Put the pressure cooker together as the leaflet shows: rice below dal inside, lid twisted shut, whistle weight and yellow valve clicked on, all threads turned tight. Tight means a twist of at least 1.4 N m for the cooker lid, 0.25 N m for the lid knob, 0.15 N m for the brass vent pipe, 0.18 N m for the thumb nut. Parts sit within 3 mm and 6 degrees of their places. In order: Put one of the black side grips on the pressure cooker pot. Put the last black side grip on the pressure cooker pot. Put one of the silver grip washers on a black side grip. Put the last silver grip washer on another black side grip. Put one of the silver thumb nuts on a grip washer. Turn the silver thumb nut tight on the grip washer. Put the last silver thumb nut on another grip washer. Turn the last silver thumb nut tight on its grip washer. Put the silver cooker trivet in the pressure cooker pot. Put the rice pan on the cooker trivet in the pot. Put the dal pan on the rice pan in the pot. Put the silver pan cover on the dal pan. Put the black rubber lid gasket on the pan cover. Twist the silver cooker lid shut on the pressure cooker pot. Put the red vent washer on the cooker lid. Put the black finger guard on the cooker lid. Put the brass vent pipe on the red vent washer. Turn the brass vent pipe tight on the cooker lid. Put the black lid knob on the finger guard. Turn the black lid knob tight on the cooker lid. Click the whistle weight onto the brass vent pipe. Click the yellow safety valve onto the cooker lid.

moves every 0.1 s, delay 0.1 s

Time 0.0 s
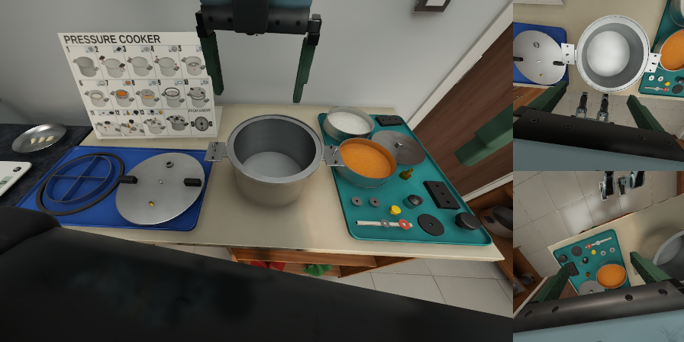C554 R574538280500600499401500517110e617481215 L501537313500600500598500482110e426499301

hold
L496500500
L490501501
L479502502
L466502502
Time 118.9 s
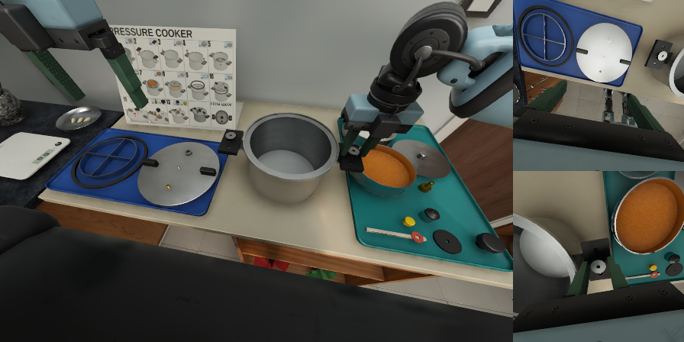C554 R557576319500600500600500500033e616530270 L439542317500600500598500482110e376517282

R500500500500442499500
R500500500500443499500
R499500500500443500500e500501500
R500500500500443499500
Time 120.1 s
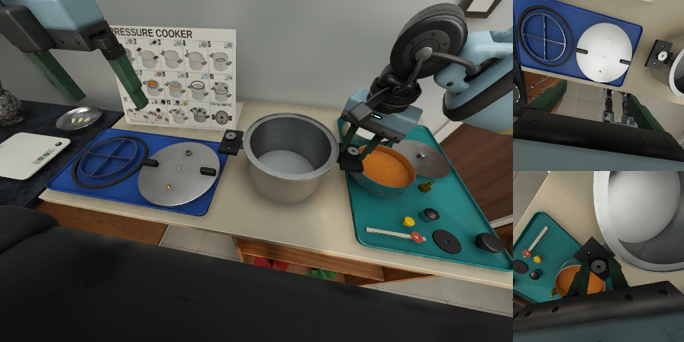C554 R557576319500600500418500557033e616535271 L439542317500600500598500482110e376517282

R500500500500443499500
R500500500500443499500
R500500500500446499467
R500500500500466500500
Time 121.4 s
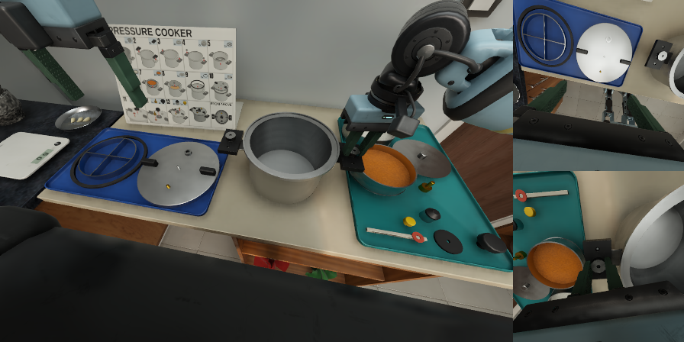C554 R557575319501600500401501511023e616535271 L439542316500600500598500482110e376517282

R500500500500560502500
R500500500500559502500
R500500500501559501500
R500500500501559501500
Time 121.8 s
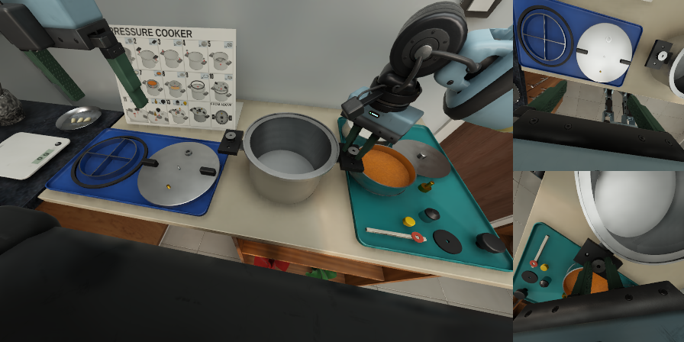C554 R557576319501600499445501583023e616534271 L439542317500600500598500482110e376517282

R500500500501559501500e501494498
R500500500501559501500
R500500500501559501500
R500500500501559501500
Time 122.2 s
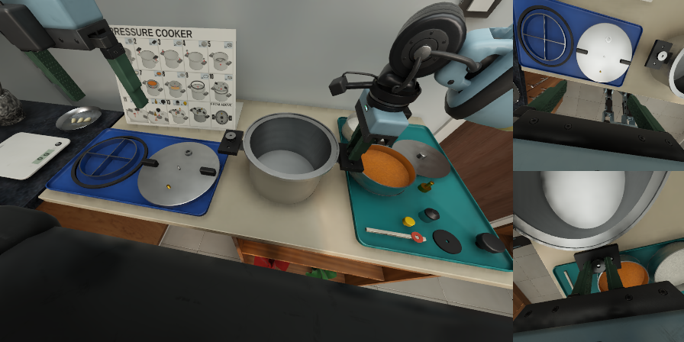C554 R557576319501600499528500596023e616532271 L439542317500600500598500482110e376517282

R500501500501560501500e501494498
R500501500500560501500
R500501500500559501500
R500501500500558501500
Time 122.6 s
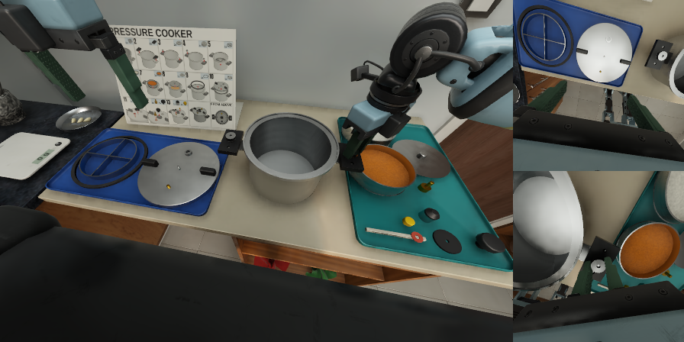C554 R557576319500600500592500540023e616530270 L439542317500600500598500482110e376517282

R500501500500559501500
R500501500500560501500e501494498
R500501500500560501500
R500501500501558501500
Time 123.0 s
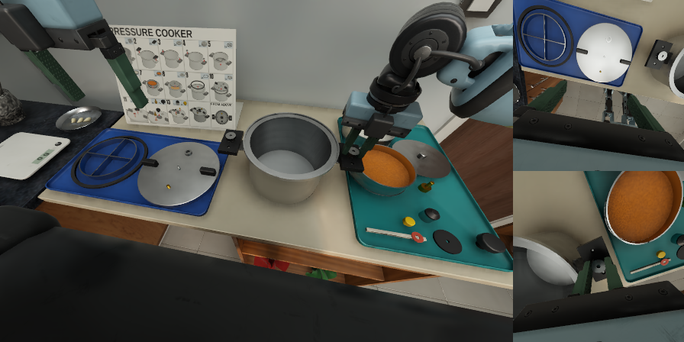C554 R557576319501600500590499455023e616528270 L439542317500600500598500482110e376517282

R500501500501558501500
R500501500500560501500e499493499
R500501500500557501500
R501501501500537501504
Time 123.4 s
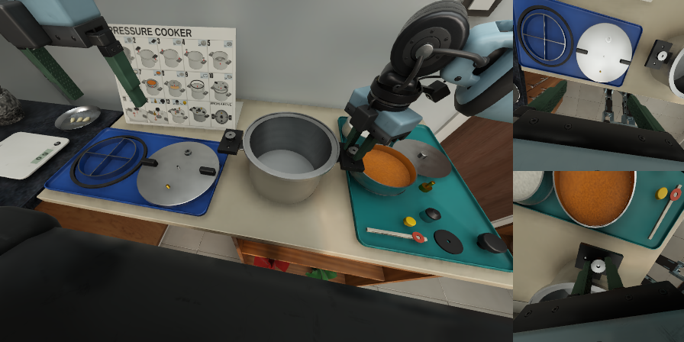C554 R557575319500600500526500403024e616526270 L439541316500600500598500482110e376517282

R501501500500515500504
hold
hold
hold
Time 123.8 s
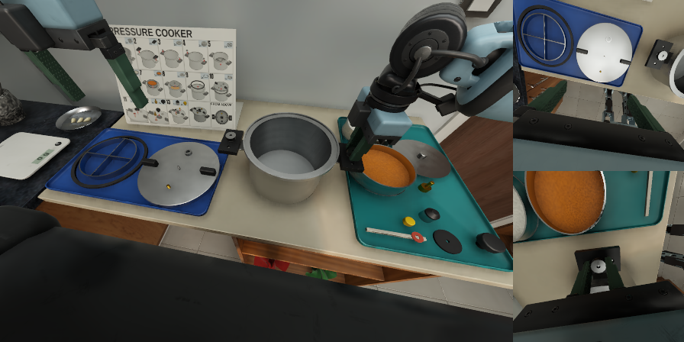C554 R557576319500600500493500400025e616525269 L439542317500600500598500482110e376517282

hold
R500500500500514500500
R500500500500525500500
R500500500500519500500
hold
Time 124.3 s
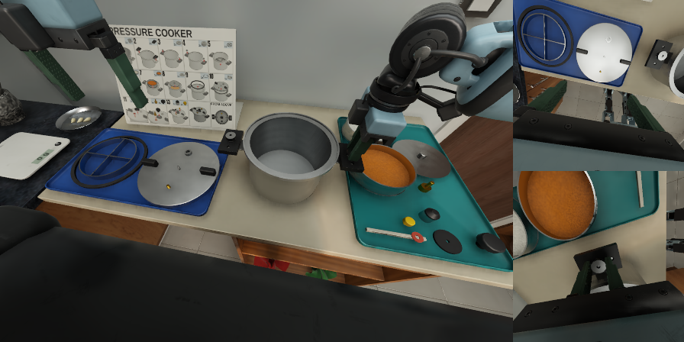C554 R557576319501600500472500404024e616525269 L439542317500600500598500482110e376517282

R500500500500501500504
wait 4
R500500500501500501510
R500500500500500501509
R500500500500500500500
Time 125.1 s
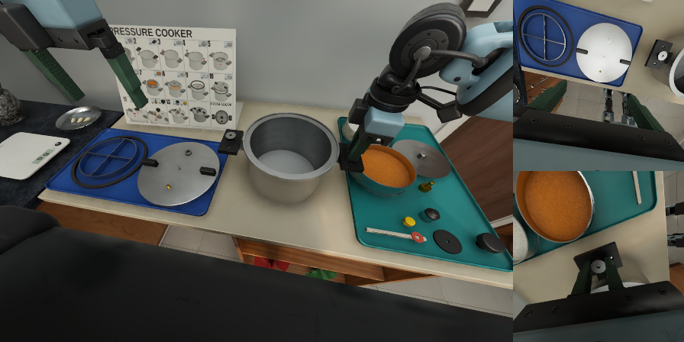C554 R557576319500600500469500405028e616525269 L439542317500600500598500482110e376517282

hold
hold
hold
R501493500500499500500 L495505502
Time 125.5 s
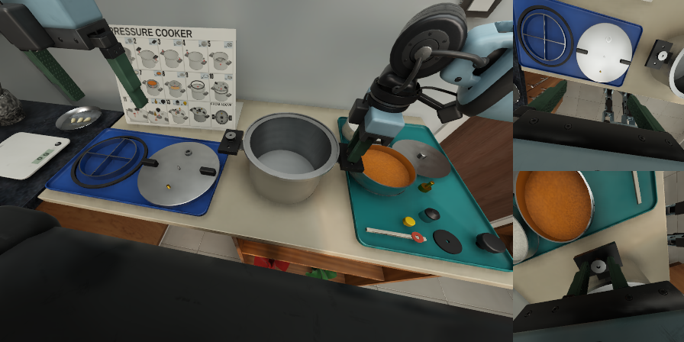C554 R557576319500600500469500405033e616525269 L439542317500600500598500482110e376517282

R502484498500498500500 L489512506500500500460
R509473492500493500500 L479522511500500500460
R517467484500486500500 L470531515500500500460
R528465474500477499500 L463538518500500500460
